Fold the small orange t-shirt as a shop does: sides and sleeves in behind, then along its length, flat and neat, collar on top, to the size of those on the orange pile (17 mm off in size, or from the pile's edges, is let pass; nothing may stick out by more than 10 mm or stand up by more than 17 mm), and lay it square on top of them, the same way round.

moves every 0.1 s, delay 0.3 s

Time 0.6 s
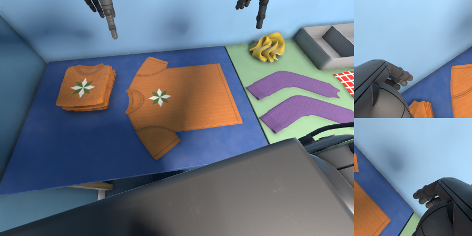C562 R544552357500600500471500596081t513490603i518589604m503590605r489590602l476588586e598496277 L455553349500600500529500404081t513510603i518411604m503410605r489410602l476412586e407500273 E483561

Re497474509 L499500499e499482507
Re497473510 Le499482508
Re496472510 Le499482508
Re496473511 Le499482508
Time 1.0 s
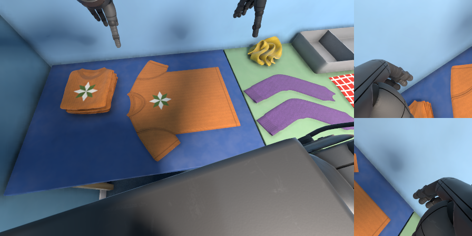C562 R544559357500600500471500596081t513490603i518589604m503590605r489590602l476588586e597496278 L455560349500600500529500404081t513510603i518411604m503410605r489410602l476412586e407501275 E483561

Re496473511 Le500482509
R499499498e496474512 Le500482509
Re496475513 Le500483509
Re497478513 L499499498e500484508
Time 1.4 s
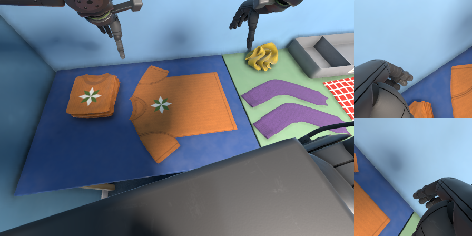C562 R544567357500600500471500596081t513490603i518589604m503590605r489590602l476588586e596496281 L455569349500600500529500404081t513510603i518411604m503410605r489410602l476412586e407504277 E483561

Re498481512 Le500486507
Re499486511 Le500489506
R500498498e500490509 Le500491505
Re500493506
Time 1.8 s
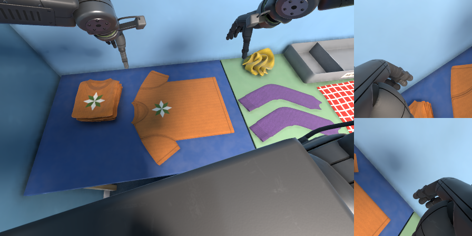C562 R544576357500600500471500596081t513490603i518589604m503590605r489590602l476588586e596497285 L455577349500600500529500404081t513510603i518411604m503410605r489410602l476412586e407508279 E483561

hold
hold
hold
hold
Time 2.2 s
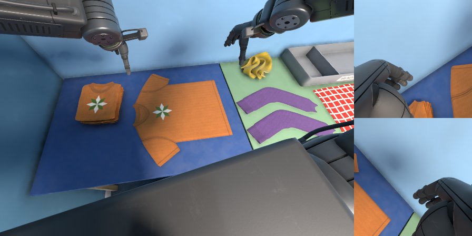C562 R544581357500600500471500596081t513490603i518589604m503590605r489590602l476588586e596500286 L455582348500600500529500404081t513510603i518411604m503410605r489410602l476412586e407510280 E483561

R498498499
R496499499 L497498498 B500499499
R492499500 L493498498 B499497497
R488499500500499500500 L488499497500499500500 B498494495
R484499501500498500500 L484499496500498500500 B498492494
R480499501 L480499495 B497490493
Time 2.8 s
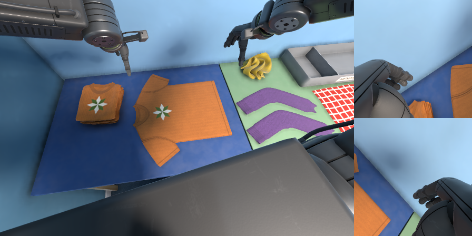C562 R544581357500600500471500596081t513490603i518589604m503590605r489590602l476588586e596500287 L455582348500600500529500404081t513510603i518411604m503410605r489410602l476412586e407510280 E483561

R475499502501498500500 L475499494500497500500 B497488491
R470499501501497500500 L471499493 B496487490
R467499501 L468499492500497500500e481500485 B496486489
R464499501500497501500 L466500492500497500500e481500484 B495485488
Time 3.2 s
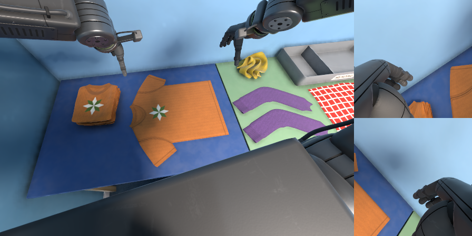C562 R539581358500600499469501595081t513490603i518589604m503590605r489590602l476588586e593499290 L450582348500600500530500405081t513510603i518411604m503410605r489410602l476412586e403511278 E483561

R462499501500496501500 L464499491500497500500 B495484487
R462499501500496501500 L464499491500496500500 B495484487
R461499501500496500500 L463499490500496500500 B496484487
R461499501500497500500 L464500490500496500500 B496484488
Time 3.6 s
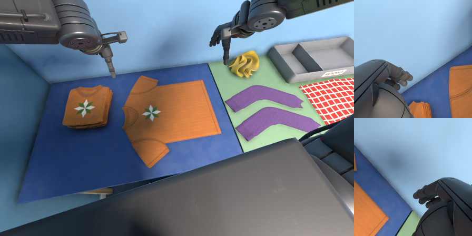C562 R529581359501600500467500594081t513490603i518589604m503590605r489590602l476588586e587497296 L440582346500600500533500406081t513510603i518411604m503410605r489410602l476412586e398511273 E483561

R462499500500497500500 L464500490 B496485488
R465499500500497501500 L466500490500497500500e484503481 B496486489
R468499499500497501500 L470499490500497501500 B496487490
R471499498500497501500e482504513 L473499491 B497489491
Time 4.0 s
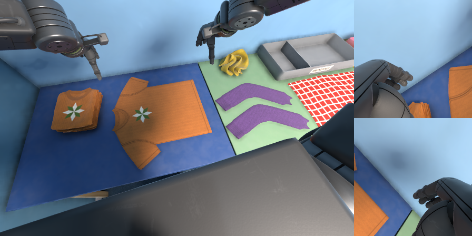C562 R517581359501600500463500593081t513490603i518589604m503590605r489590602l476588586e578496301 L429582343500600500537500407081t513510603i518411604m503410605r489410602l476412586e390513267 E483561

R475499498e488507513 L478499493500498500500 B497491493
R480500499501498500500e493509512 L481500494500498500500 B498493494
R485500499e495508509 L485500495 B498494496
R490499499e497506506 L490499496
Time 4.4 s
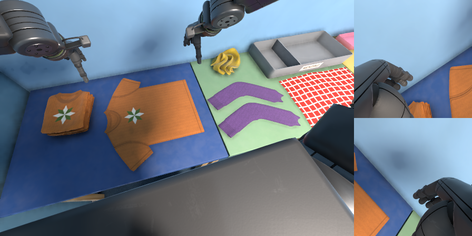C562 R507581360500600500460500592081t513490603i518589604m503590605r489590602l476588586e571496306 L420582341500600500539500408081t513510603i518411604m503410605r489410602l476412586e386513261 E483561

Re498504504
hold
hold
hold
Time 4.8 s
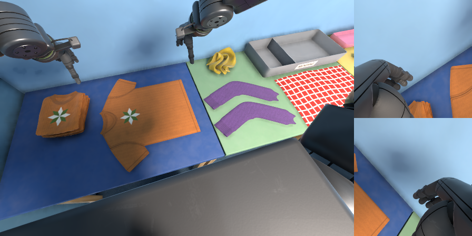C562 R503581360500600500459500591081t513490603i518589604m503590605r489590602l476588586e569498308 L416582340500600500541500409081t513510603i518411604m503410605r489410602l476412586e383514258 E483561

hold
E501500
E514497
E540492
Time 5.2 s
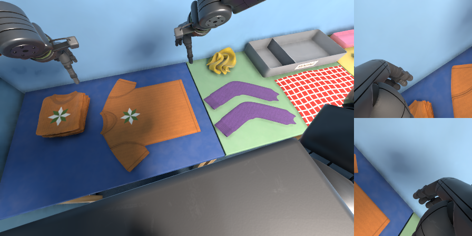C562 R502581360500600500459500591081t513490603i518589604m503590605r489590602l476588586e570498308 L415582340500600500541500409081t513510603i518411604m503410605r489410602l476412586e384514258 E483561

E568487
E582484
E573486
hold
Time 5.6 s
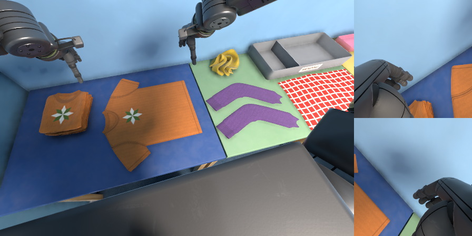C561 R512581358500600500467500594081t513490603i518589604m503590605r489590602l476588586e575498301 L424582346500600500533500406081t513510603i518411604m503410605r489410602l476412586e386514267 E488561

hold
hold
hold
hold
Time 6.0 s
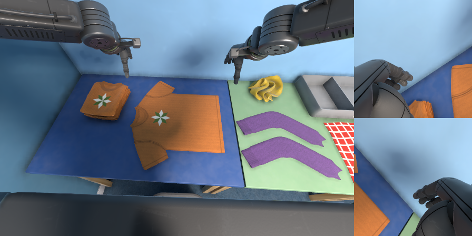C558 R546582348500600500494500600081t513490603i518589604m503590605r489590602l476588586e591499276 L457583360500600500506500400081t513510603i518411604m503410605r489410602l476412586e399515295 E504557

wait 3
R503497499
R510493499501501500500
R519487499502503500500e507496487
R529481498504505501500e511494478
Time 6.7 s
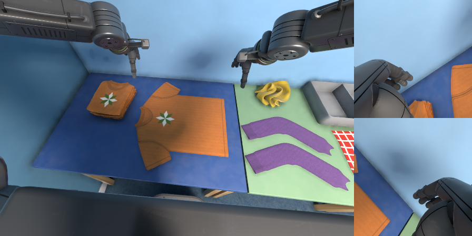C557 R548582347500600500495500600081t513490603i518589604m503590605r489590602l476588586e591499274 L459583361500600500504500400081t513510603i518411604m503410605r489410602l476412586e400515297 E504557

R538475496505506501500e515492470
R546469493507507502500e520493461
R552465489508508504500e524496454
R555462485509508506500e527500446
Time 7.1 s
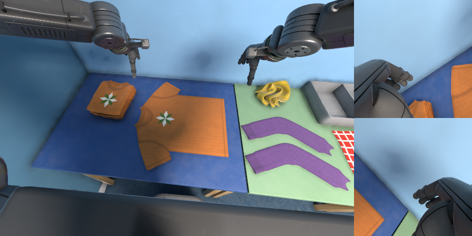C558 R555577347500600503499497600081t513490603i518589604m503590605r489590602l476588586e595497268 L459583361500600500504500400081t513510603i518411604m503410605r489410602l476412586e400515296 E504557

R556462481510508508500e529506441
R555464477510507510500e530514438
R550467474512506513500e531523437
R542472473513504516500e532533438
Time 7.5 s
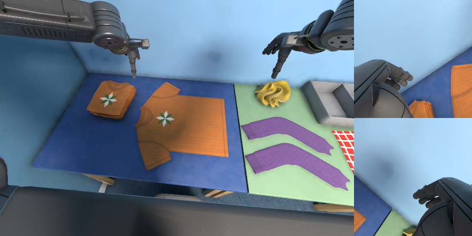C557 R571566344495599513508488599081t513490603i518589604m503590605r489590602l476588586e603497252 L459583361500600500504500400081t513510603i518411604m503410605r489410602l476412586e400515297 E504557

R531477474515501518500e531543443
R521484477515498521500e531554451
R519502483511500523500e531567465
R523532493503505525500e531580484
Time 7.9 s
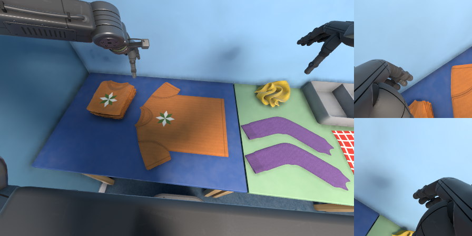C557 R585557337481595526516477596081t513490603i518589604m503590605r489590602l476588586e612505233 L459583361500600500504500400081t513510603i518411604m503410605r489410602l476412586e400515297 E504557

R522563505494510524500e528589506
R509586516487509522500e523591526
R487597524483506517500
R462597530481501511500e505579559
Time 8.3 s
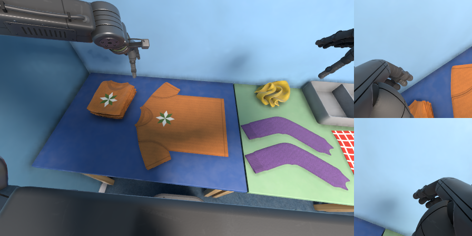C557 R592562334459584535526474593081t513490603i518589604m503590605r489590602l476588586e622527224 L459583361500600500504500400081t513510603i518411604m503410605r489410602l476412586e400515297 E504557

R443591531480497505500e495563571
R431580531481493498500e487547578
R426568529484491491500e480529582
R429557526487489484500e475513581
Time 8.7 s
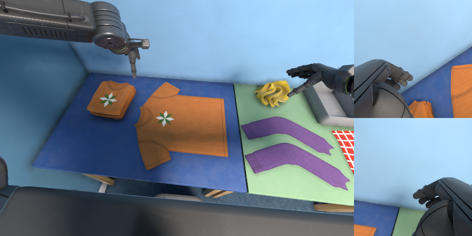C557 R585591341446582521532496595081t513490603i518589604m503590605r489590602l476588586e624552238 L459583361500600500504500400081t513510603i518411604m503410605r489410602l476412586e400515297 E504557

R437545523490489479500e471503576
R449535521494489476500e467492572
R461526519497491474500e467484563
R472517518500492474500e468479554
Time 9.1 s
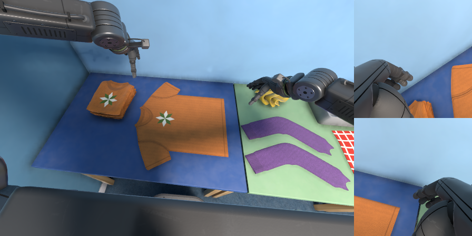C558 R564611349455589502522509597081t513490603i518589604m503590605r489590602l476588586e619559262 L459583361500600500504500400081t513510603i518411604m503410605r489410602l476412586e400515296 E504557

R482510517502494475500e470478545
R489504516503495477500e473476537
R494501513503496481500e477480528
R498499511503497485500e482483521
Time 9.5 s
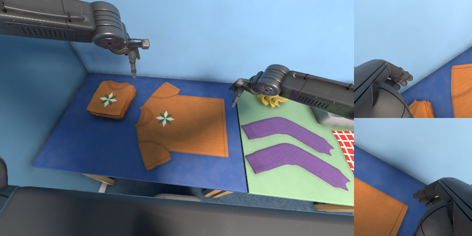C558 R554618355480598497515507599081t513490603i518589604m503590605r489590602l476588586e610554279 L459583361500600500504500400081t513510603i518411604m503410605r489410602l476412586e400515296 E504557

R500498507503498490500e487489514
R501498504502499494500
hold
hold
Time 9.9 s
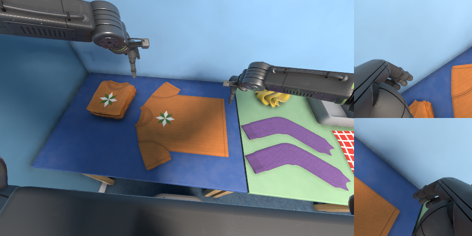C558 R554619359497600499512501599081t513490603i518589604m503590605r489590602l476588586e604549286 L459583361500600500504500400081t513510603i518411604m503410605r489410602l476412586e400515296 E504557

R500499499
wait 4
R500499498
hold
hold
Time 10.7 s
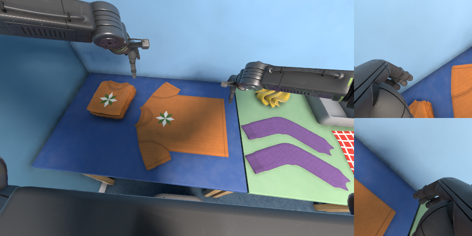C558 R554619360500600500512500599081t513490603i518589604m503590605r489590602l476588586e603548287 L459583361500600500504500400081t513510603i518411604m503410605r489410602l476412586e400515296 E504557

R499499498
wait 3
R500502500t500501501i500499501m500498500r500498500l500499501 L500507501500501500500t500499500i500501500m500502500r500502500l500501501e499510505
R500506500t500507501i500493501m500493500r500493500l500495503 L500515503t500493501i500507501m500507500r500507500l500505503e497519508
R500509501t500511501i500488501m500488500r500488500l500491504 L499524505500502500500t500489501i500512501m500512500r500512500l500509504e496528511
R500512502t500515501i500490500m500488500r500488500l501491504 L499530507500502500500t500485501i500514501m500512500r500512500l500509504e496531512
R500514503t500513500m500488500r500488500l501492503 L499534508500503500500t500487500i500512500m500512500r500512500l501508503
